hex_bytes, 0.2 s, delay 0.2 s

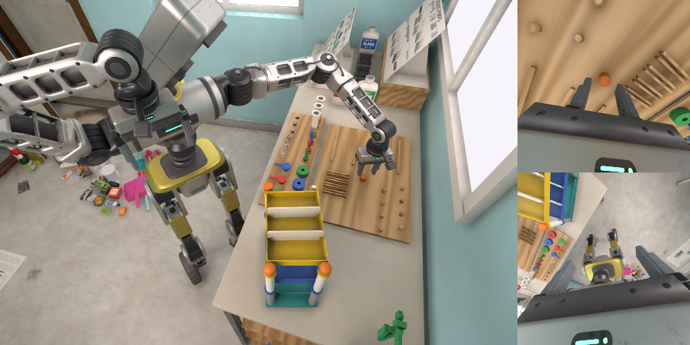R -216 430 402, 0 100 0, -85 0 -52, 110. L 373 865 673, 0 100 0, -100 0 -8, 44. Base. Camera 929, -3 78 62, 100 4 0

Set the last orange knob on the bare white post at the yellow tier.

8008008008008008000007FB8018CE7FA80D7F29AA800800800
